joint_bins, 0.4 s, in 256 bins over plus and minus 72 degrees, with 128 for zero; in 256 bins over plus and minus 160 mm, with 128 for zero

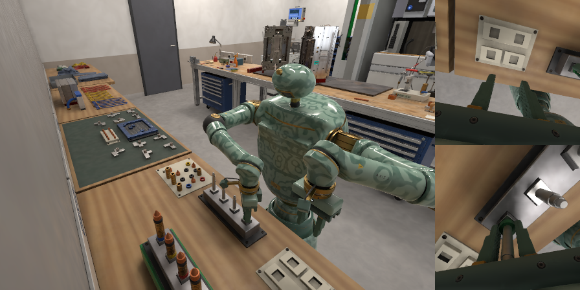R joints 108 -9 -98 77 129 -99 150, 444 119 74, 0 0 -100, -57 -82 0, 25. L joints 126 69 -94 114 153 -130 94, 424 339 209, 0 -1 -100, 1 -100 1, 40. Torso joints 263. Base. Camera 865 565 700, -49 -73 -48, -82 57 -2

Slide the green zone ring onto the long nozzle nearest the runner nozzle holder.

128 128 128 128 128 128 128 83 128 128 128 128 128 128 128 93 128 128 128 128
